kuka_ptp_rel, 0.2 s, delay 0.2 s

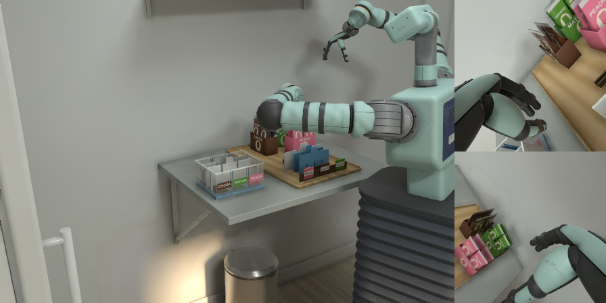R joints 122 85 -80 106 -118 102 -159, 479 -264 416, 0 0 -100, 100 -7 0, 81, tips 13 -10 103, 18 89 104, 3 90 105. L joints 86 49 -71 104 76 -80 83, 551 60 168, 8 1 -100, -94 33 -7, 14, tips 13 -26 104, 20 -53 105, 6 -53 106. Torso joints 261. Base. Camera -437 1459 701, 62 -71 -33, -76 -65 -2

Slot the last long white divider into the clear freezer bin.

L: PTP_REL {A1 1.97, A2 -6.29, A3 -0.97, A4 -2.35, A5 0.53, A6 -2.97, A7 5.38}
L: GRIP(13.8)
